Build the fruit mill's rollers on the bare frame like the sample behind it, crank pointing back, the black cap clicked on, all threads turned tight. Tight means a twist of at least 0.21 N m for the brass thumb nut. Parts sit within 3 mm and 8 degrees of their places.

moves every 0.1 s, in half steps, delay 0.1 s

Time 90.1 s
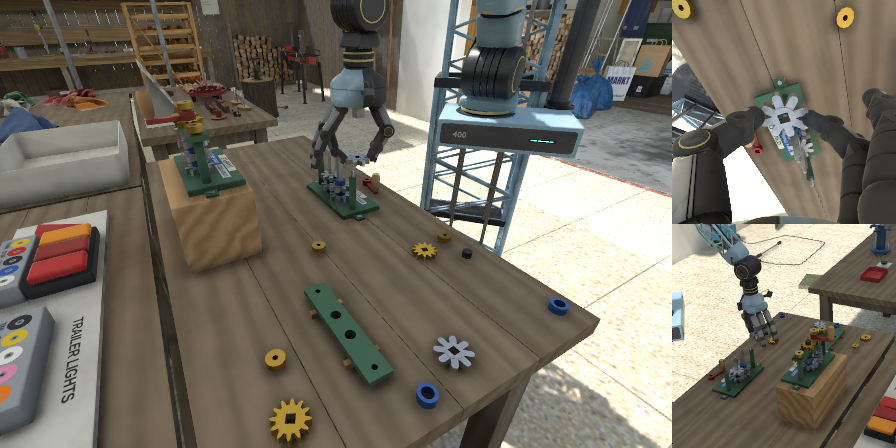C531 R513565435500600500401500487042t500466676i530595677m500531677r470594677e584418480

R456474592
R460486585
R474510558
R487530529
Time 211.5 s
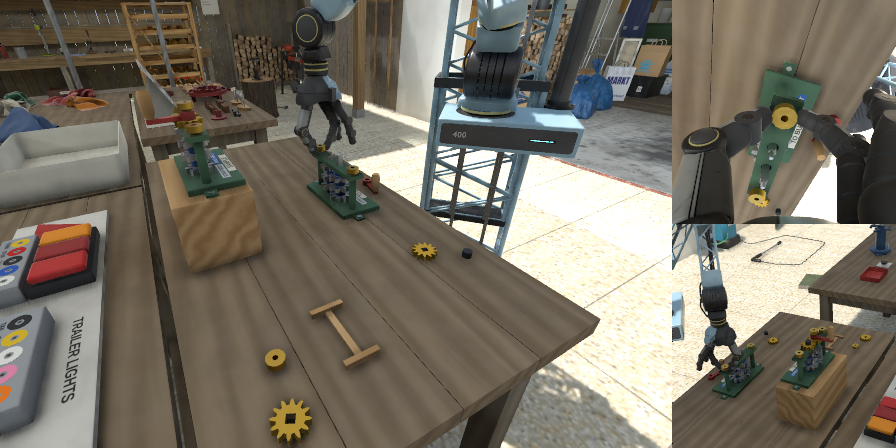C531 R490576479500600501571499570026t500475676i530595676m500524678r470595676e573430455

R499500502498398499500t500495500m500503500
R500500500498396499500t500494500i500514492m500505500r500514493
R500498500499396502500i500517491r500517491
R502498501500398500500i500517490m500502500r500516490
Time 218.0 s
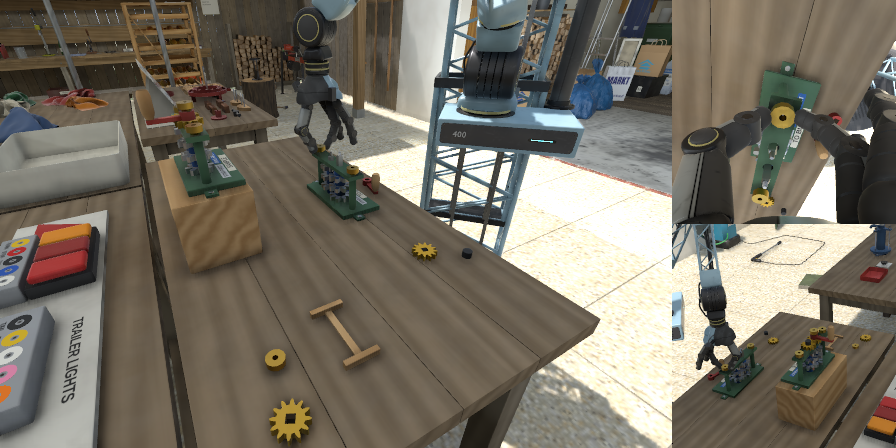C531 R490575479500600500575500566025t500474676i530596676m500522678r470595676e574429456

R500500500500414500500t500499500m500501500
R500500500500398500500t500497500m500504500
R499500502500394500500t500494500i500511494m500506500r500512494
R500500500500396500500t500496500i500516491m500506500r500520489
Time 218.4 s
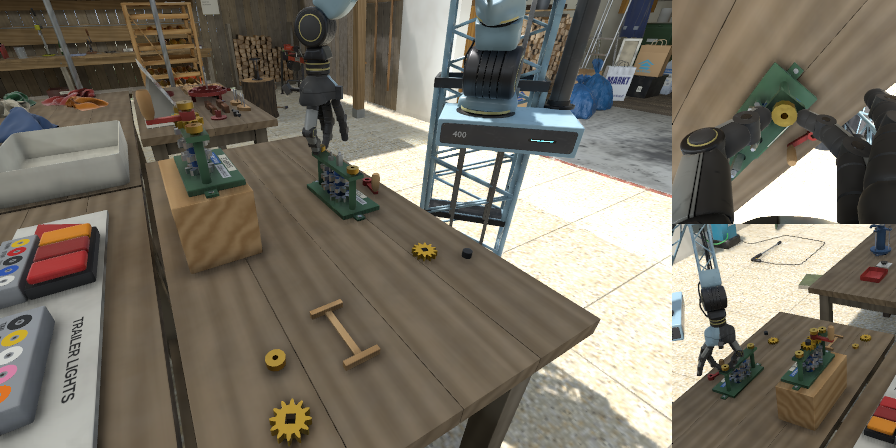C531 R491575479500600500531500595029t500473676i530596675m500525678r470595676e573426464

R500498500500400500500i500516490m500503500
R500498500500400500500i500514491r500515490
R500500500500400500500i500511492r500512491
R500500500500402500500i500509493r500509493
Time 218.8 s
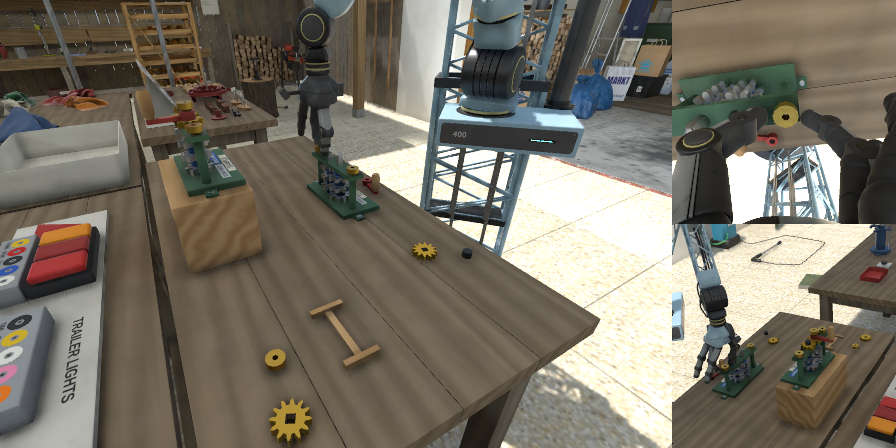C531 R491575479500600500459500591038t500469676i530614665m500530678r470615665e571423473

R500500500500404500500i500506495
R500500500501404498500i500504497r500502498
R500500500501404498500
R500500500500406500500i500501499
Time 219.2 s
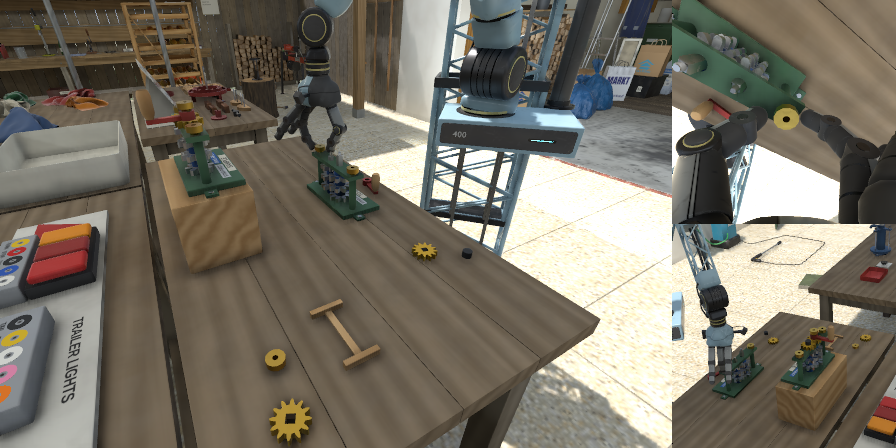C531 R490575479500600500410500543038t500469676i530624658m500530678r470624658e569422480

R500500500498406499500r500501499
R500500500498404499500
R498498499500404500500
R499498502500406500500
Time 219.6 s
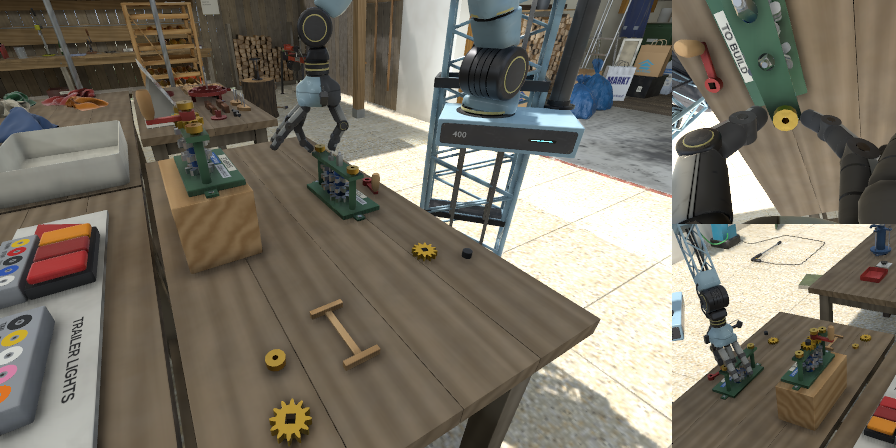C531 R490576479500600500403500475038t500469676i530624657m500530678r470624657e568421486

R500500500500406500500
R500502500500406500500
R500500500500404500500
R500498500500404500500
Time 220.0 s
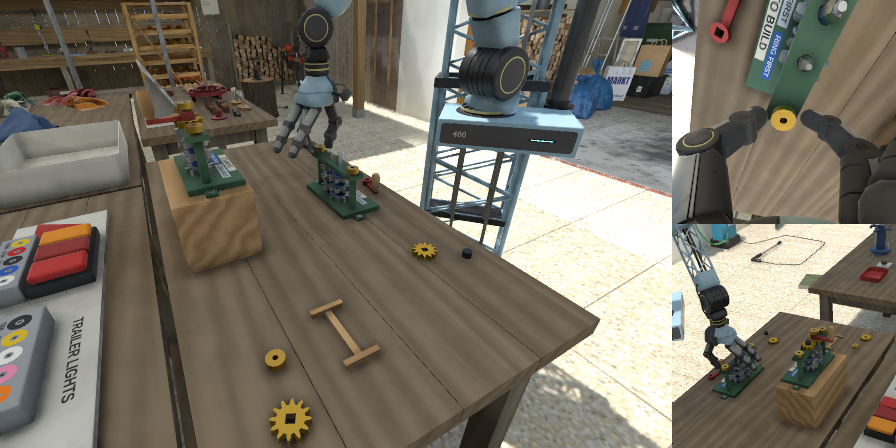C531 R490575479500600500441500419038t500469676i530625657m500530678r470624657e567420490

R497500501500406500500
R500500500500430500500
R500500500500466500500
hold
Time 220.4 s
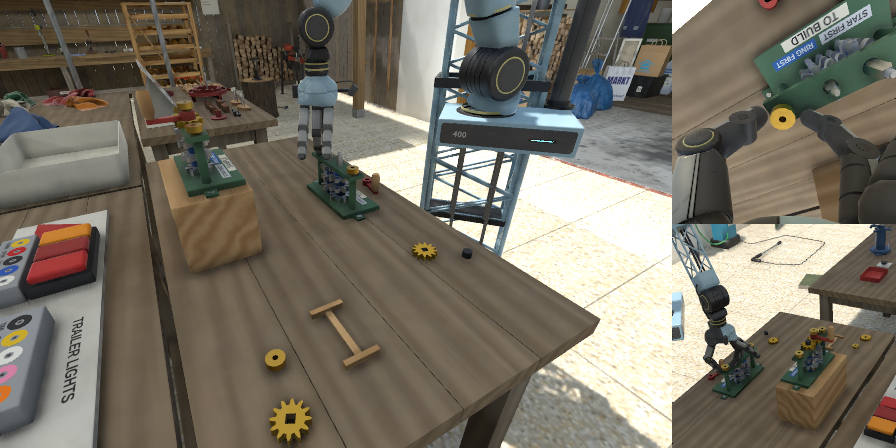C531 R490575479500600500500500400038t500469676i530625657m500530678r470624657e566420494

hold
R500500500500504500500t500503500m500498500
Rt500506500m500495500
R500500500500504500500m500495500
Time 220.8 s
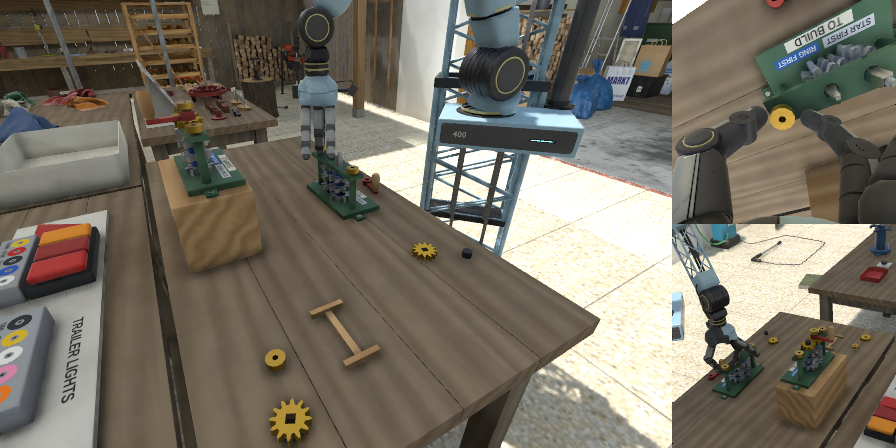C531 R490575479500600500503500400037t500469676i530625657m500529678r470624657e566420495

R500500500500506500500t500506500m500495500
R500500500500506500500t500501500m500495500
R500500500500506500500m500495500
R500500500500510500500t500500499m500495500
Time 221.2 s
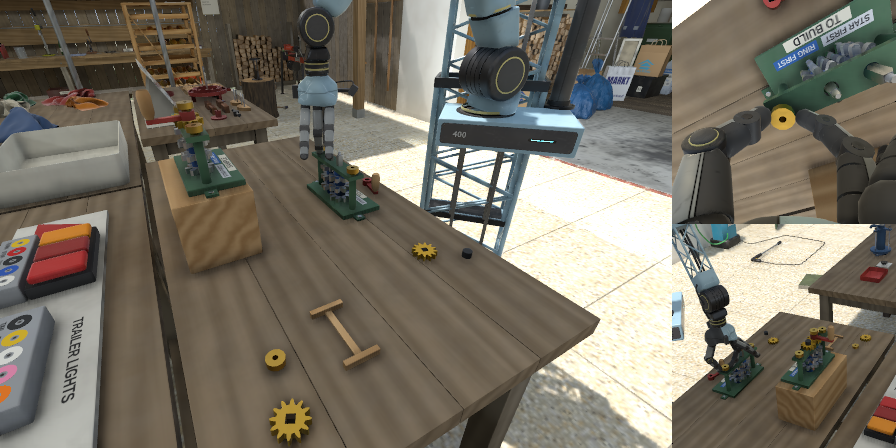C531 R490575479500600500499500400026t500473677i530625657m500523678r470624657e566420494

R500500500500522500500t500504499m500497499
R500500500500550500500t500510497i500495504m500490496r500496504
R500500500500576500500t500514496i500493506m500482493r500493506
R500500500500592500500t500515495i500492506m500480492r500493506
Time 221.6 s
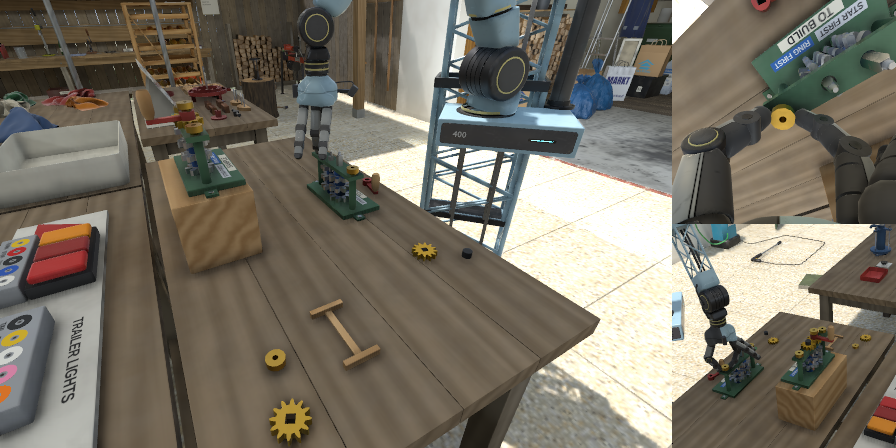C531 R490575479500600500481500402024t500474676i530624658m500521678r470624657e566420493

R503500499500594500500t500515495i500492506m500479492r500492506
R503500499500594500500i500492506r500492506
R503498499500594500500i500492505r500492506
R503498499500596500500i500492505r500492505
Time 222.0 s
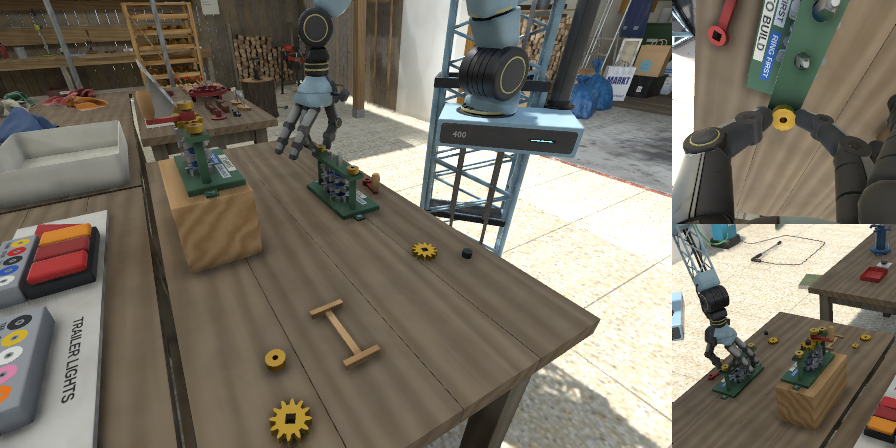C531 R490576479500600500424500435022t500476676i530614665m500521678r470614665e567420489

R503500499500596500500i500492505r500492505
R503500499500594500500t500513495i500492505r500493504
R503498499500594500500i500492504r500493504
R504498500500594500500i500491504
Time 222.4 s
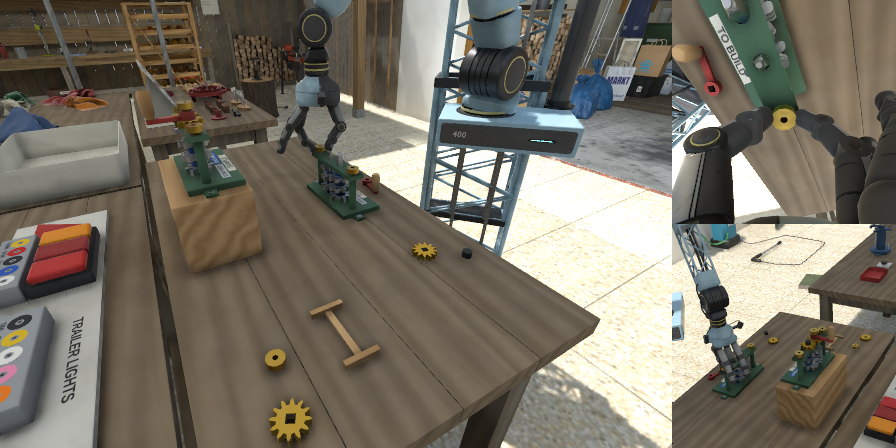C531 R490576479500600500400500497022t500476676i530604671m500521678r470605672e568421484

R504500500500596500500
R504500500500598500500i500496502m500478491r500497501
R504498500499598497500
R504498500499598497500t500512496r500497501
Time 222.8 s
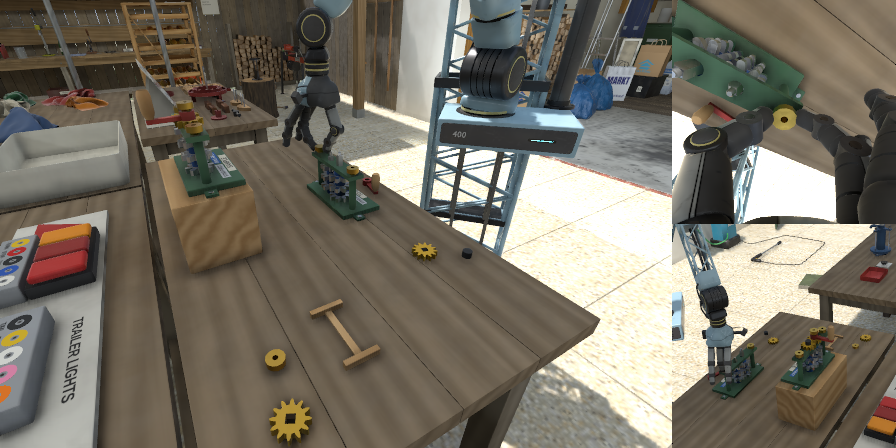C531 R490576479499600500421499562022t500477676i530596675m500522678r470599675e570422478

R504500500500598500500r500496501
R504498500500600500500
R505498498500600500500
R505500498498600499500
